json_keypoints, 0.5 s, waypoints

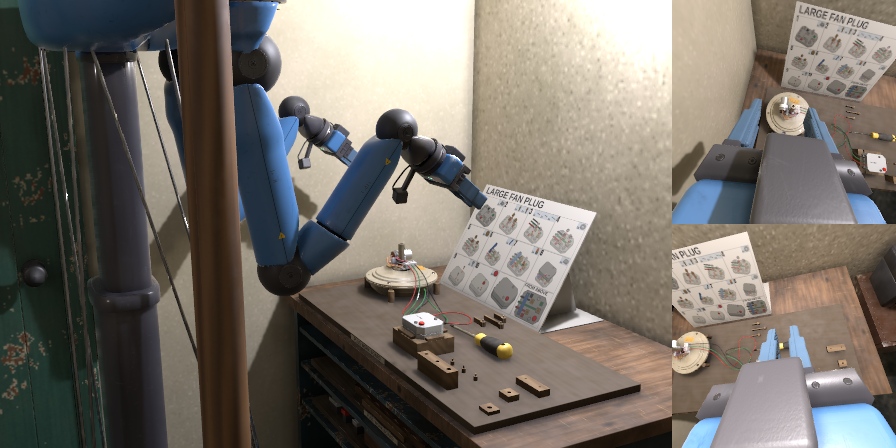R 514 -250 348, 76 0 -64, 0 -100 0, 18. L 513 250 348, 77 0 -64, 0 -100 0, 62. Base. Camera -318 -1448 638, 40 89 -23, 91 -41 -2
{"right": {"points": [422.3, -250.5, 425.7, 514.0, -231.5, 348.3, 514.0, -269.3, 348.3]}, "left": {"points": [421.3, 249.9, 425.1, 513.3, 209.1, 347.9, 513.2, 291.4, 348.2]}, "base": [0.0, 0.0, 0.000]}

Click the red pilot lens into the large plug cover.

{"done": true}
